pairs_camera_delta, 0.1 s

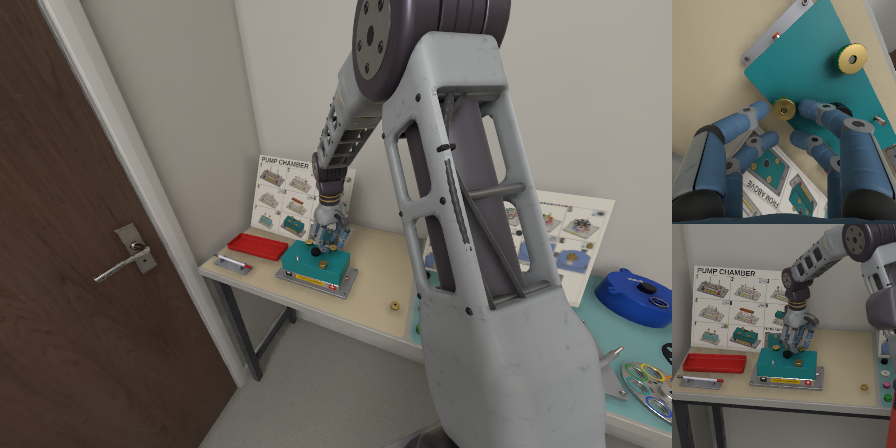R -17 62 717, 0 84 55, -86 28 -43, 30, tips 19 -23 147, 18 23 146, -18 14 144, -18 -14 144. Base. Head -18 33. Camera 541, 0 -84 -54

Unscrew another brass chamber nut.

position x=+7 y=-1 z=+2 rotation rx=+0.0 ry=+19.7 rz=+12.7 grip=+1 thumb thumb_x=+0 thumb_y=+0 thumb_z=+0 index index_x=+0 index_y=+1 index_z=+0 middle middle_x=+0 middle_y=+7 middle_z=+2 ring ring_x=+0 ring_y=-7 ring_z=+2 | base forward=+0 left=+0 turn_left=+0.0 | head pan=+0.1 tilt=+0.0
